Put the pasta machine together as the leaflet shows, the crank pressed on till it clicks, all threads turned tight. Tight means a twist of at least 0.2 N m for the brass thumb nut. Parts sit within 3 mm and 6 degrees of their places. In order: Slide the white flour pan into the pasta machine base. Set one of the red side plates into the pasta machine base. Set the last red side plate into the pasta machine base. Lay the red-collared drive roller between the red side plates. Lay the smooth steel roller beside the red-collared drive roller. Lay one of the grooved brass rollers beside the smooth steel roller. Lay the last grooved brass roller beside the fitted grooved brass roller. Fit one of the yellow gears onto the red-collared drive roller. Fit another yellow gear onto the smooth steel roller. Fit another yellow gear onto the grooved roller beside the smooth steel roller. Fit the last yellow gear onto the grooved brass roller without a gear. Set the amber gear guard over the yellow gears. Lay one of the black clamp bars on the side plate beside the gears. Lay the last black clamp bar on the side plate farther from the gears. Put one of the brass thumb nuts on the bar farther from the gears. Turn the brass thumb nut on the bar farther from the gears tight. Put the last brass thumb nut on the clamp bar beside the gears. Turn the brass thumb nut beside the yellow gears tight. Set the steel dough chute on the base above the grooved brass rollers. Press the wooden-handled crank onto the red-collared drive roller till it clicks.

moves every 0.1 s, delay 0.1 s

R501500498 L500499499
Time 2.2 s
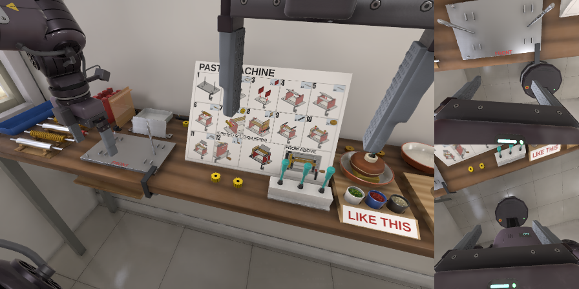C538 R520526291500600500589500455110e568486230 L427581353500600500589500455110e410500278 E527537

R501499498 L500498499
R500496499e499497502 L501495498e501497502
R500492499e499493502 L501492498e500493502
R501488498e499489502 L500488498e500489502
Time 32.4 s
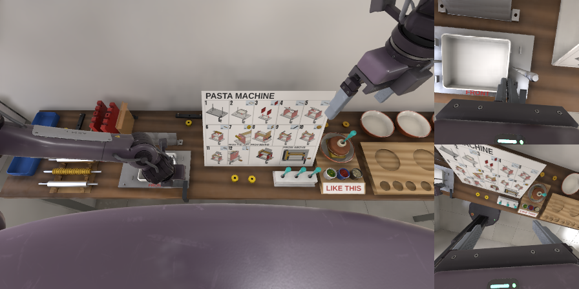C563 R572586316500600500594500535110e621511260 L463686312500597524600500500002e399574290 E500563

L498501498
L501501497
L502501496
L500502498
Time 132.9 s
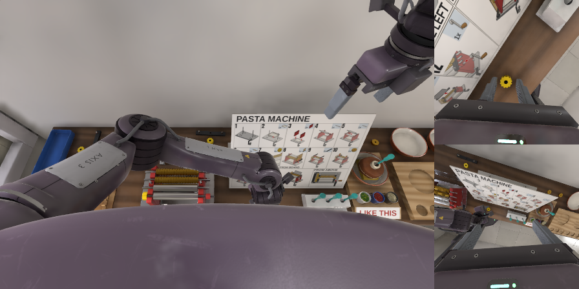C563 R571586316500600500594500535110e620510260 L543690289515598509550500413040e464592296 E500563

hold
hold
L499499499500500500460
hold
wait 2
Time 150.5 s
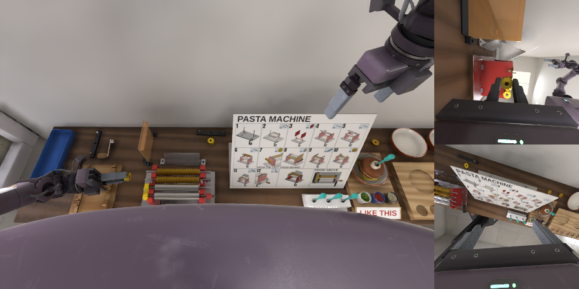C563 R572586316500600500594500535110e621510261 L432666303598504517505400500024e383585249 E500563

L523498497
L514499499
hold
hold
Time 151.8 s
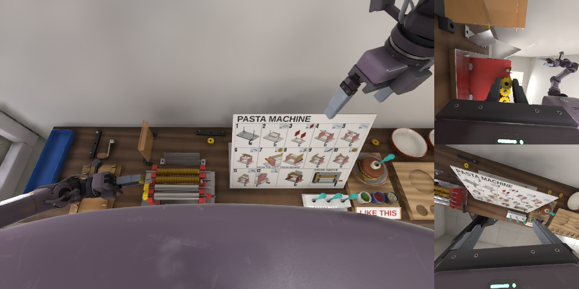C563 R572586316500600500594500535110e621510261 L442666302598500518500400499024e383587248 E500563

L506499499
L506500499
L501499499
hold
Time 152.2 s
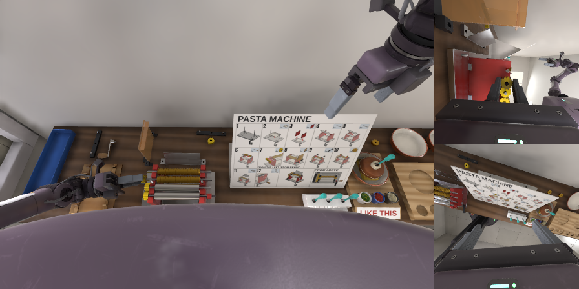C563 R572586316500600500594500535110e621510261 L443666303598499518499400500024e384587248 E500563

hold
hold
hold
hold
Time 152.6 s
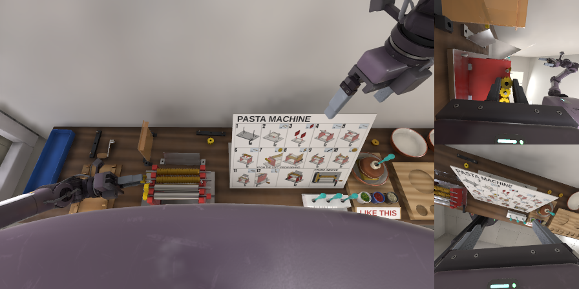C563 R572586316500600500594500535110e621510261 L443666302598500518500400500024e383587248 E500563

L500500499
hold
L500499499
hold
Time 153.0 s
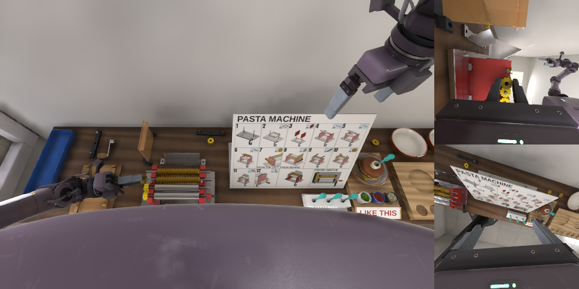C563 R572586316500600500594500535110e621510261 L443666303598500518500400500024e383587248 E500563

hold
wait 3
L500500498
hold
hold
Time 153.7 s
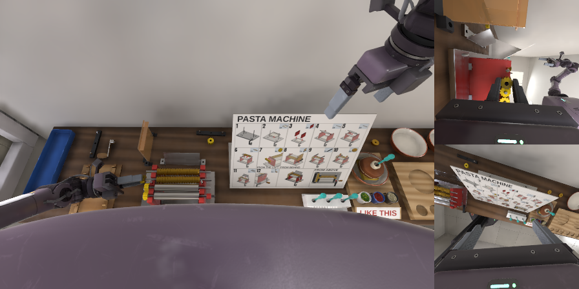C563 R572586316500600500594500535110e621510261 L442666302598500518500400500024e383587248 E500563

L500499499
hold
L500499500
L502499501
L503499502
L502500499
L501500496
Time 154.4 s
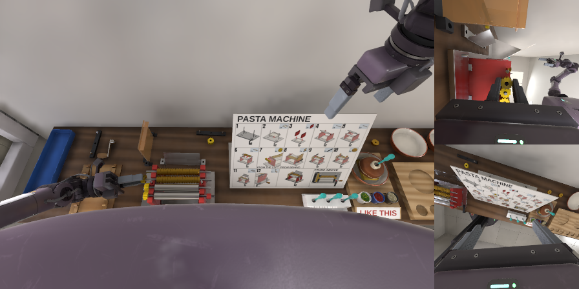C563 R572586316500600500594500535110e621510261 L443666303598500518500400500024e384587248 E500563

L501498496
L502496499
L501497502
L501500502
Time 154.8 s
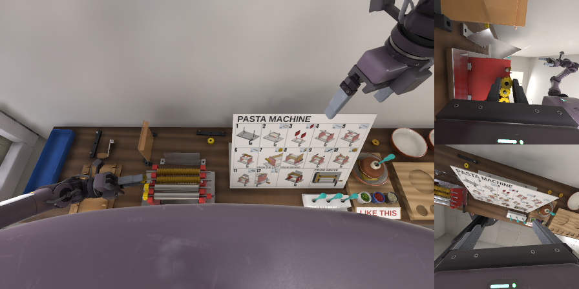C563 R572586316500600500594500535110e621510261 L443665302598500518500400500024e383587248 E500563

L502503500
L502502498
L502499497
L502496497
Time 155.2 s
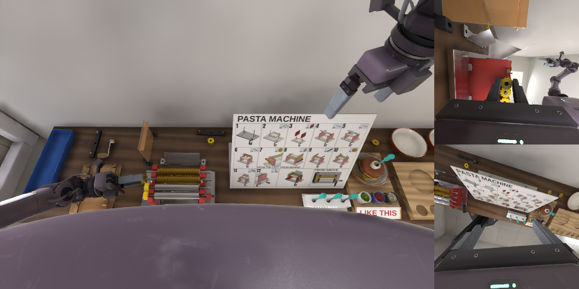C563 R572586316500600500594500535110e621510261 L443666303598499518499400499024e384588248 E500563

L502497499
L502500500
L503500500
L504500500
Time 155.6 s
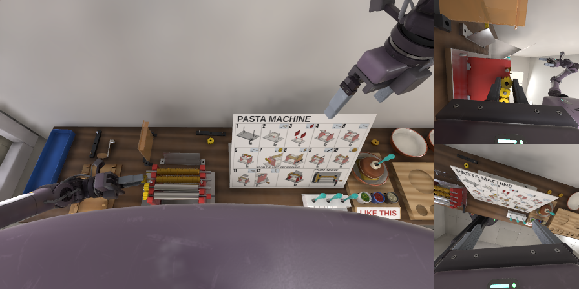C563 R572586316500600500594500535110e621510261 L444666302598500518500400500024e383587248 E500563

L506499499
L506499499
L505499499
L506499499
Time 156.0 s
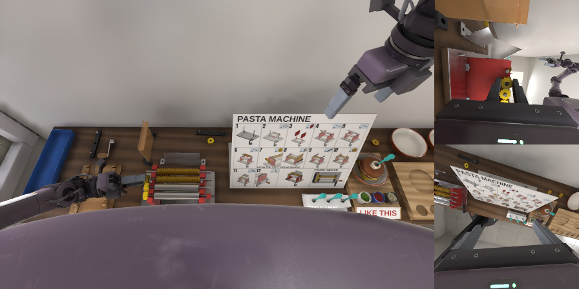C563 R572586316500600500594500535110e621510261 L446666303598500518500400500024e384588248 E500563

L506499499
L505500499
L504499499
hold
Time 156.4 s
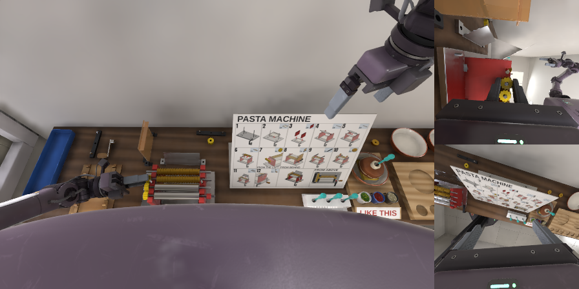C563 R572586316500600500594500535110e621510261 L448666303598500518500400499024e384588248 E500563

L503499499
L502499499
hold
hold
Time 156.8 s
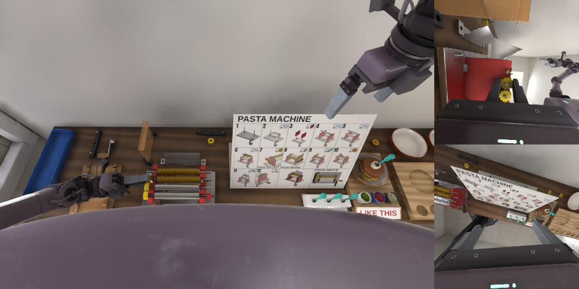C563 R572586316500600500594500535110e621510261 L448666303598500518500400499024e384588248 E500563

hold
L502499499500500500512
hold
hold
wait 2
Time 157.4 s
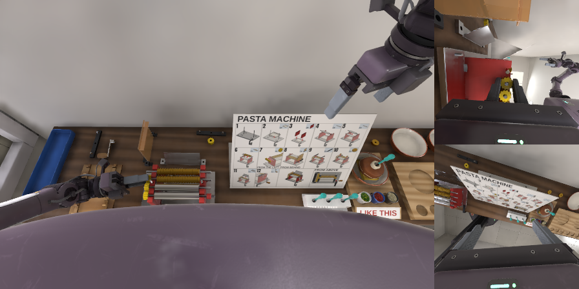C563 R572586316500600500594500535110e621510261 L448666303598500518500400499035e384588248 E500563

hold
L499500499
L491500499
L484498499500500501504
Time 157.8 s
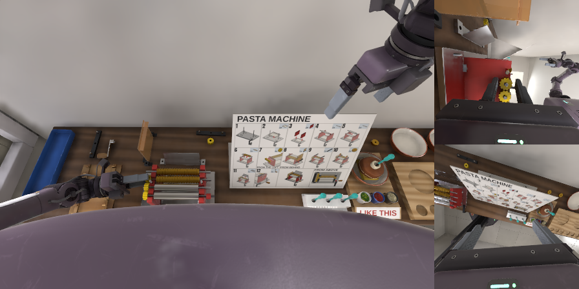C563 R572586316500600500594500535110e621510261 L447666303598500518500400500036e384588248 E500563

L483489499500500504500
L487479499500500508500
L492469499500500513500
L497461499500500516500
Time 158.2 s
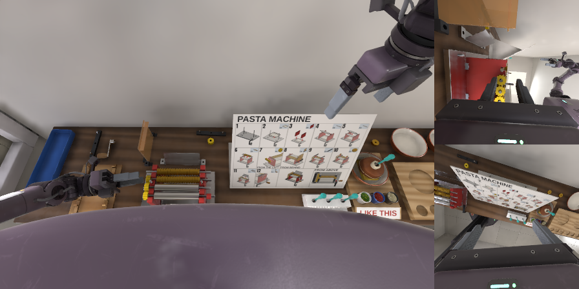C563 R572586316500600500594500535110e621510261 L441660303598509518509400500040e377575244 E500563

L500458499500500517500
L503460500500501517500
L507468504500501517500
L511479508500500517500
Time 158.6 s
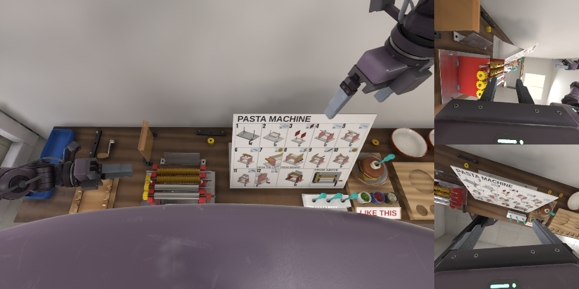C563 R572586316500600500594500535110e621510261 L441642303592535518535406500040e372550241 E500563

L517493512500500517500
L523505517501500517500
L528515520501500517500
L530521522500500517500
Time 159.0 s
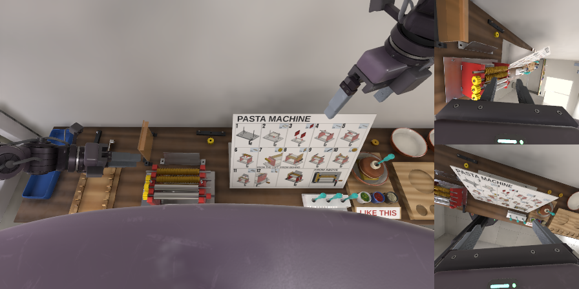C563 R572586316500600500594500535110e621510261 L449641310580557518558419500040e372553242 E500563

L531524523500500517500e509547524
L530524524500500518500
L531523524500500518500
L531523523500500518500
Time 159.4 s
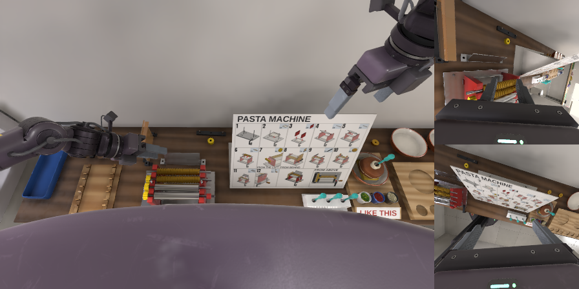C563 R572586316500600500594500535110e621510261 L462652321562576518577437500040e378574255 E500563

L531523523500500518500
L530523523500500518500
L529523523500500518500
L529522523501500518500
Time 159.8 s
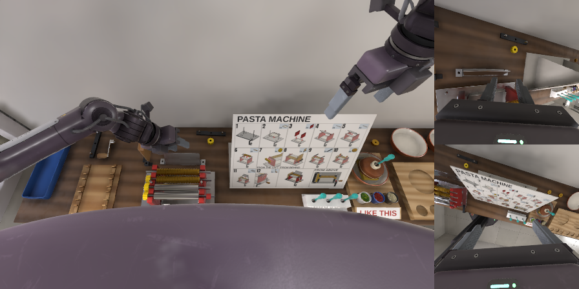C563 R572586316500600500594500535110e621510260 L476663332540590517591460500040e395589274 E500563

L530522524501499518500
L530521523500499518500
L529520522500500517500
L528519521501500516500
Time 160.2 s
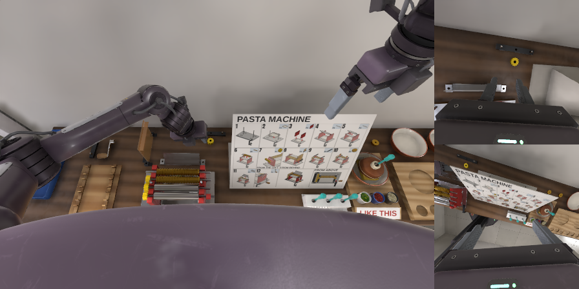C563 R572586316500600500594500535110e620510260 L489673342514598517599486500040e420594291 E500563

L519518515501500511500
L508515508500500505500
L501509503500500502500e512497505
hold
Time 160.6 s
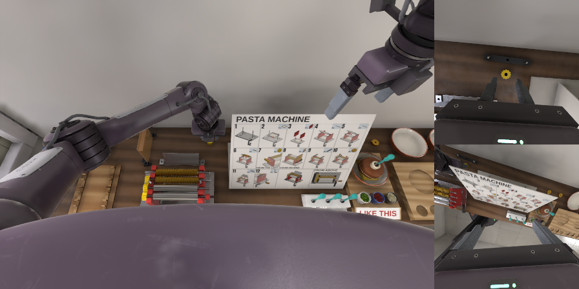C563 R571586315500600500594500535110e620510260 L495680349499599517600501500040e433594296 E500563

hold
hold
L500508500
L500517501
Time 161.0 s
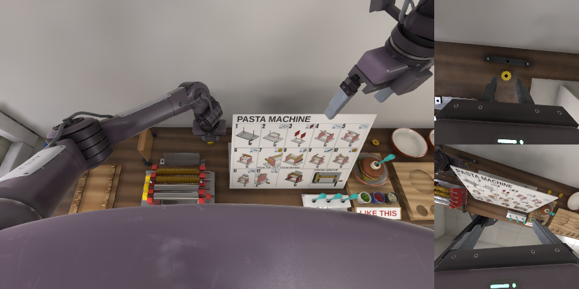C563 R571586316500600500594500535110e620511260 L496681349500598517600500500040e435594296 E500563

L499518502
L499515502
L499513501501500499500
L498510500
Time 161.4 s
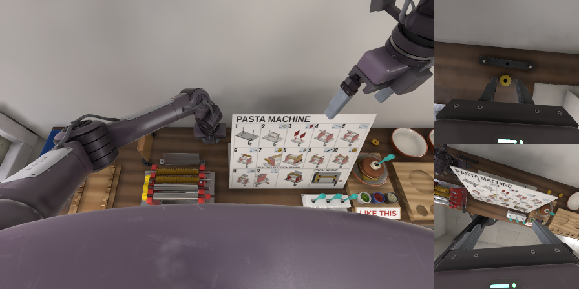C563 R571586316500600500594500535110e620510260 L496689350499599517600501500040e437595295 E500563

L498505500
hold
hold
L499499499500500500460
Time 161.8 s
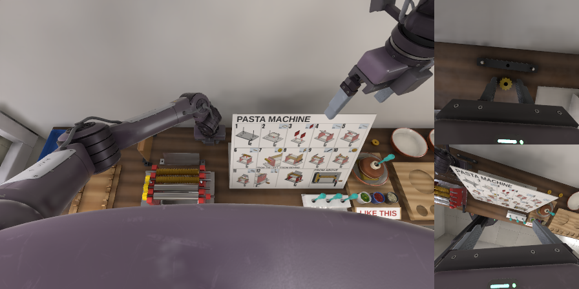C563 R571586316500600500594500535110e620511260 L495691351500598517600500500040e438596295 E500563

L499499499
hold
hold
hold
hold
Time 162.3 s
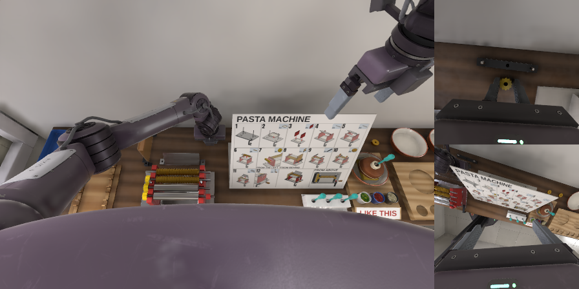C563 R571586316500600500594500535110e620511260 L495691351500598517600500500024e438596295 E500563

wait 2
L499497499
L499491498
L497483497500500499500
L489479493500500495500
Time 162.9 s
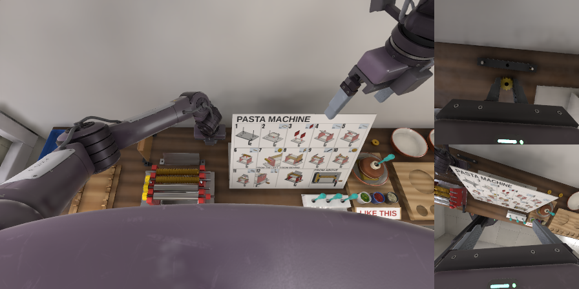C563 R571586316500600500594500535110e620510260 L495689350500598518600500500024e436595295 E500563

L480478487500500490500
L471476481499500486500
L467474477499500483500e437491473
L466473476500500482500e437487467
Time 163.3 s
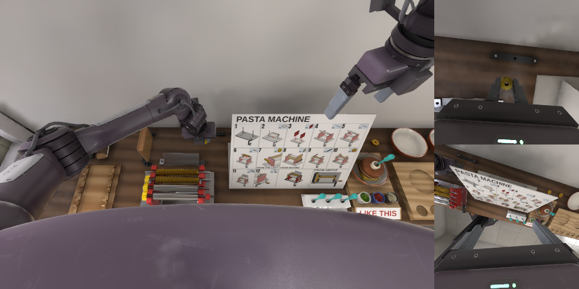C563 R571586315500600500594500535110e620510260 L486678344516597517599484500024e411593286 E500563

L466473477500500481500e443484462
L466473477500500481500
L466472477500500482500
L466472477500500482500
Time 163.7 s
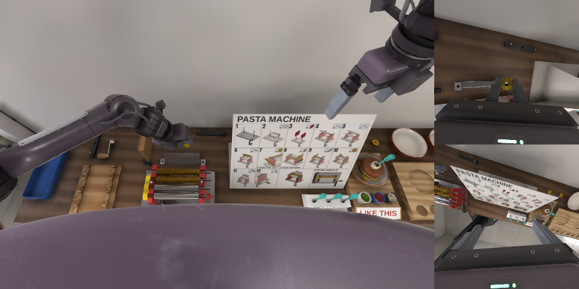C563 R572586316500600500594500535110e621511260 L471666334542589518590457500024e388585268 E500563

L466472477500500482500
L466472477500500481500
L465471477500501481500
L465471478500500482500
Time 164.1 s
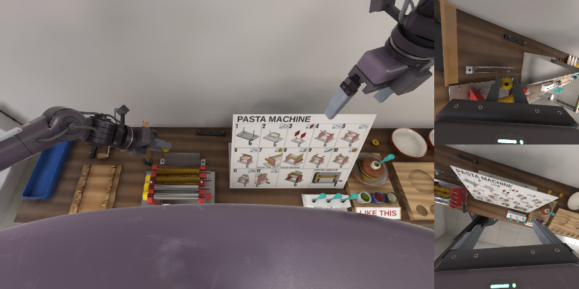C563 R572586316500600500594500535110e621511260 L456654324565574518575434500024e376568251 E500563

L465471478500500482500
L466473478500500481500
L467477479500500481500
L472488482500500482500
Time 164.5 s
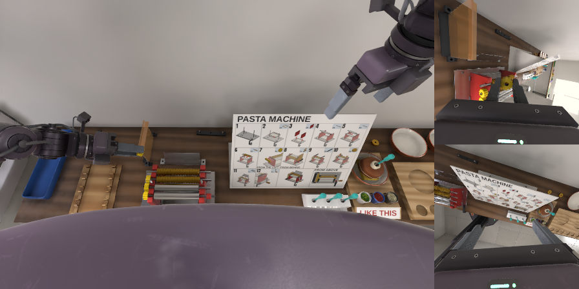C563 R572586316500600500594500535110e621511261 L441642315582554518555416500024e372552242 E500563

L478500486500500482500
L485515490500500481500
L491527493500500482500
L497537496500500483500
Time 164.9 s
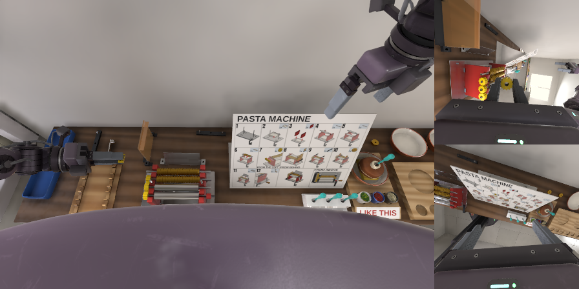C563 R572586316500600500594500535110e621511261 L433644309594529517529404500024e373562243 E500563

L501543498500500483500
L507542499500499484500
L512536499500499487500
L517521499500500493500
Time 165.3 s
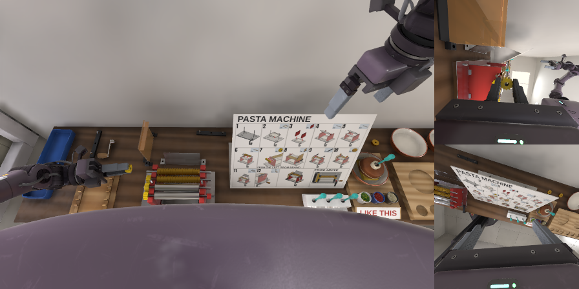C563 R572586316500600500594500535110e621510260 L434662309598504518504400500024e384586252 E500563

L520506499500500498500
L512500499
L504499498
L500499499
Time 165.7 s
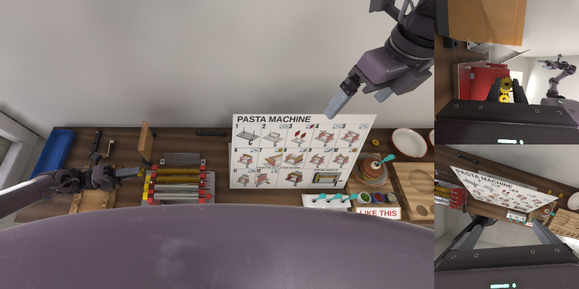C563 R572586316500600500594500535110e621511260 L440666309598500518500400500024e385589252 E500563

hold
hold
hold
L502499499
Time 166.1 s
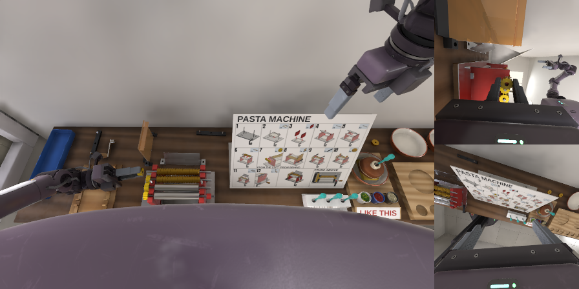C563 R572586316500600500594500535110e621510261 L440666309598500518500400500024e385589252 E500563

L504500499
L506500498
L506499498500499500500
L506499499
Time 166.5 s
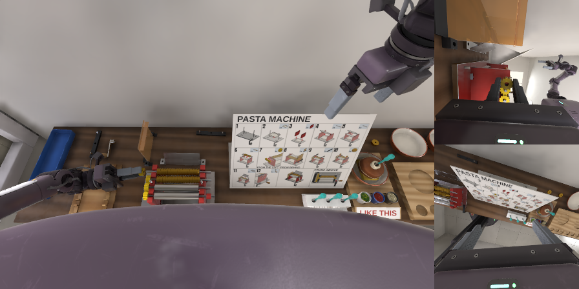C563 R572586316500600500594500535110e621511261 L441666309598500518500400500024e385589251 E500563

L506500499
L506500499
L506499499
L506499499
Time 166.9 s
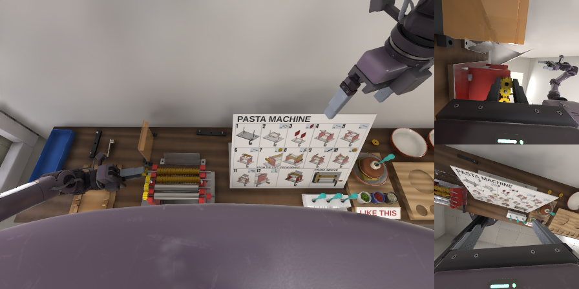C563 R572586316500600500594500535110e621511261 L444666309598500519500400500024e386590251 E500563

L506499499
L506500498
L506500498
L506499499
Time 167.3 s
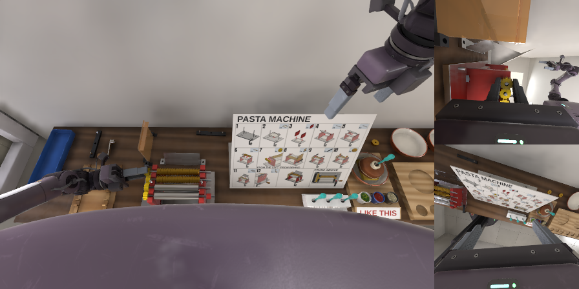C563 R572586316500600500594500535110e621510261 L446666309598500519500400500024e386590250 E500563

L506499499
L505499499
hold
L500499499
